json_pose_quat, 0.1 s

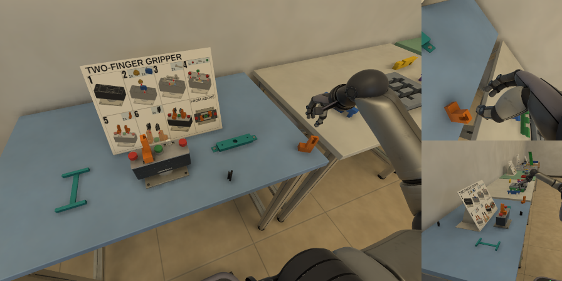R 422 -487 140, -5 -10 -99, 96 -27 -2, 27, tips 13 20 105, 20 59 105, 5 59 106, -8 34 55. Base. Head -20 49. Camera 123 -30 539, 62 -22 -75, -34 -94 0
{"arm": {"position": [0.422, -0.487, 0.140], "rotation": [0.025, 0.796, 0.603, -0.049], "gripper": 0.027, "thumb": [0.013, 0.020, 0.105], "index": [0.020, 0.059, 0.105], "middle": [0.005, 0.059, 0.106], "ring": [-0.008, 0.034, 0.055]}, "base": [0.000, 0.000, 0.000], "head": [-0.350, 0.850]}

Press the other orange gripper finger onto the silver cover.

{"arm": {"position": [0.404, -0.501, 0.104], "rotation": [0.007, 0.853, 0.521, -0.016]}}
